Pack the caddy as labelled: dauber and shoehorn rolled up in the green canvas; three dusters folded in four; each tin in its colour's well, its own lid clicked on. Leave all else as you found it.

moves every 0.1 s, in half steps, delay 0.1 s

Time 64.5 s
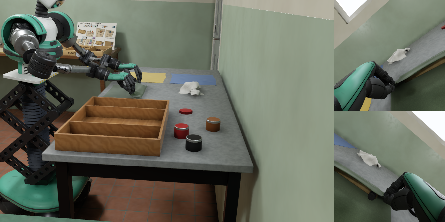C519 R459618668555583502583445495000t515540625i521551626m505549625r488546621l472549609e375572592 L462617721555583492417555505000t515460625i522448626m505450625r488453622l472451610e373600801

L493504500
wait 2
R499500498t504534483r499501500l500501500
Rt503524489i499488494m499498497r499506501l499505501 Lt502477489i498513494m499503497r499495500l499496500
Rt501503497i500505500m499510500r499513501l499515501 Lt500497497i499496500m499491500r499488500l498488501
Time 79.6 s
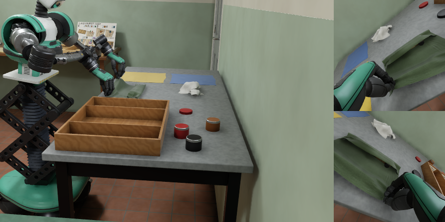C519 R428622671503600505599498483000t515540626i521552626m504550626r487547621l472549610e377565591 L434611722499600495400500506000t516454624i523449626m508452625r487453622l472451609e381594802

Rt500508499i500494499
R500504500t501515495i499492497m500497498
Rt503527488i499486494m500494496
Rt504539482i498480491m501491495
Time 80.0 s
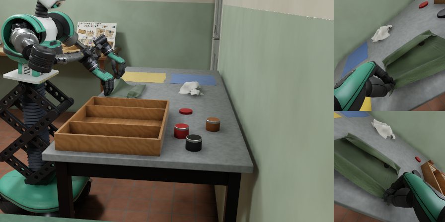C519 R428622671503600505599498483000t514543625i522549625m504546625r487547621l472549610e377565591 L434611722499600495400500506000t516454624i523449626m508452625r487453622l472451609e381594802

Rt505537482
hold
hold
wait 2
R500496500
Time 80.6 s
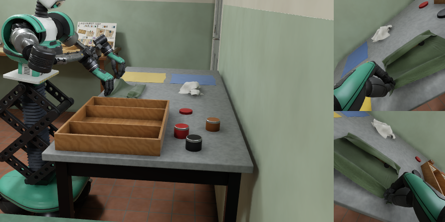C519 R428622671503600504599498483000t515546625i522550626m506545624r487547621l472549610e377565591 L434611722499600495400500506000t516454624i523449626m508452625r487453622l472451609e381594802

R500490500
R502482499
R503476498500498500500
R506474498500494500500
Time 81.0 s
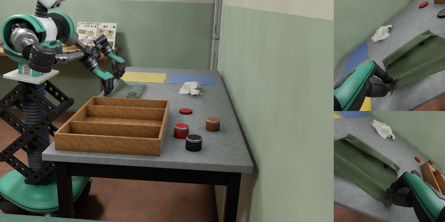C519 R428619671503600505599498484000t515546625i522551626m506545625r487547621l472549610e377564591 L434611722499600495400500506000t516454624i523449626m508452625r487453622l472451609e381594802

R508474497501490502500
R509476496501488502500
R512478496500490503500t500499500i499499500m498505501r500504500l500502500
R510482497500492503500t500498500i499500500l500504500
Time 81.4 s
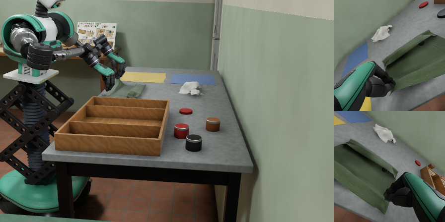C519 R430615670502600505600499490000t515546625i522551626m506545625r487547621l472549610e375561589 L434611722499600495400500506000t516454624i523449626m508452625r487453622l472451609e381594802

R509486499501494502500
Rt500498499i500498499m499503501
Rt500500499i500497499
Ri500498499
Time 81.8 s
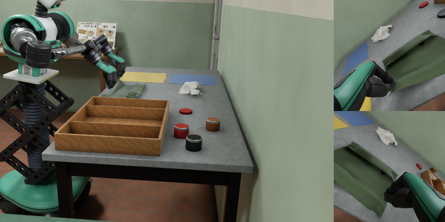C519 R431612670500600506600500494000t515543625i521552626m504549625r487551621l472553609e375561589 L434611722499600495400500506000t516454624i523449626m508452625r487453622l472451609e381594802

Rt500503498i500498499
Rt501504499i500498499
Rt501504499m500499500
Rt501504499
R497500500t501501499i499500500m500501500r500502500l500502500
R493502500t501492500i501508501m500509500r500509501l500506500
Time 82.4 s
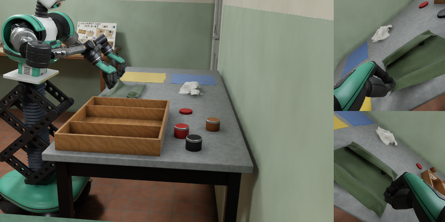C519 R431612670500600506600500494000t514543624i522552626m503550625r487551621l472553609e375561589 L434611722499600495400500506000t516454624i523449626m508452625r487453622l472451609e381594802

R488504501498502501500t501483500i501515500m500513500r500516501l500513500
R485506503498504501500t500482500i500517500m501514500r500512500l500516500
R483508504498504501500t500487500m500512500r500508499
R484510502498506501500t500494500i499505500r500506499l501507500
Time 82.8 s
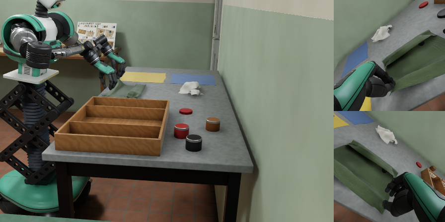C519 R428614670500600505600501491027t514526624i522569626m504565625r487565622l472569610e375561589 L434611722499600495400500506000t516454624i523449626m508452625r487453622l472451609e381594802

R485512503498506501500t501499500m500504500
R488514504498506501500
R490516503498504501500
R491516501
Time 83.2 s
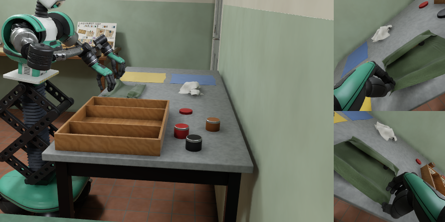C519 R425617671499600503599502487030t515524624i521570626m504569625r487570621l473572610e376563590 L434611722499600495400500506000t516454624i523449626m508452625r487453622l472451609e381594802

R494518502
R496518501501500502500e501500502
R497516500
R500512500
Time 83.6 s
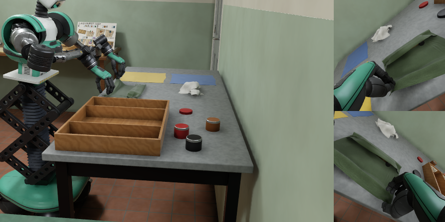C519 R424621671498600504599502487030t515524624i521570626m504569625r487570621l473572610e376564590 L434611722499600495400500506000t516454624i523449626m508452625r487453622l472451609e381594802

R498508501
hold
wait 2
R500500500
R500502500
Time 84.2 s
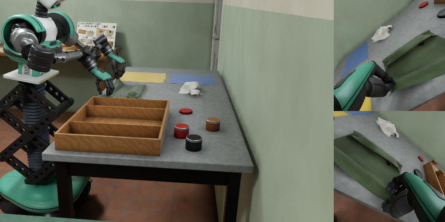C519 R424622671498600504599502487030t515524624i521570626m504569625r487570621l473572610e376564590 L434611722499600495400500506000t516454624i523449626m508452625r487453622l472451609e381594802

R500504500
R500504500
R500506500
hold
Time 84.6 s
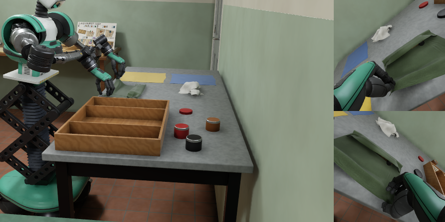C519 R425622671499600504599502487029t515524624i521569626m504568625r487570621l473572610e376565590 L434611722499600495400500506000t516454624i523449626m508452625r487453622l472451609e381594802

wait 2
Ri500500499
Rm500502501
hold
R498502501
Ri500500501
Rm500502502
Rt500499501i500501501
R500504500t500504501i500495500m500496501r500496500l500496500
R502504499t500504500i500494499m500495500
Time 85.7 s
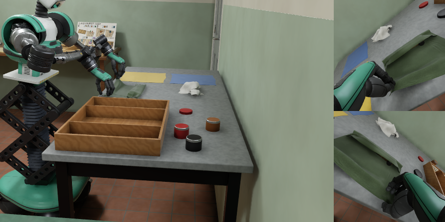C519 R425622671499600504599502487030t515524624i521569626m504568625r487570621l473572610e376565590 L434611722499600495400500506000t516454624i523449626m508452625r487453622l472451609e381594802

R504504499t500506500i500493500m500495500r500496500l500496500
R504504499500500500500t500506500i500495500m500495500r500496500l500494500
Ri500496500m500496501r500496500
R502504499t500505500i500494500m500496501r500496500l500494499
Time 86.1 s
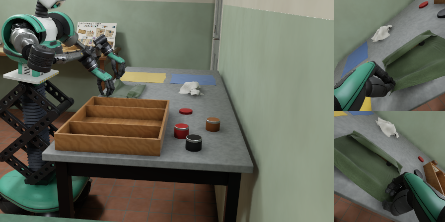C519 R426622671499600504599501487016t515531625i521561626m504561625r487565621l473565610e376565590 L434611722499600495400500506000t516454624i523449626m508452625r487453622l472451609e381594802

R504504499500500500500t500505500m500496501r500496500l500494500
R506506498t500506500i500495500m500495500r500496500l500494500
R504506499t500506500i500494500m500495500r500496500l500495500
R503506498t500507499i500494500m500495500r500496500l500494500
